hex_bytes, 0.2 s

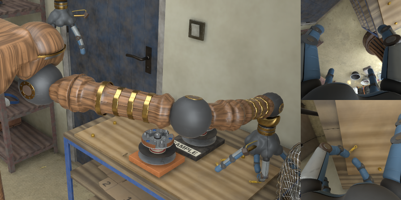R 408 854 1185, 0 100 0, 5 0 100, 17, tips 0 -18 163, 146 0 158, 0 18 162, -146 0 158. L -386 587 1787, 0 100 0, 87 0 -50, 195, tips 0 110 179, 110 0 179, 0 -110 179, -110 0 179. Camera 900, 1 43 90, 100 -2 0

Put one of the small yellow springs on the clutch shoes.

80E7FB825800800800EA1800800800800800800800800800800800800800801800800800800000800800800800800800800800800800800800
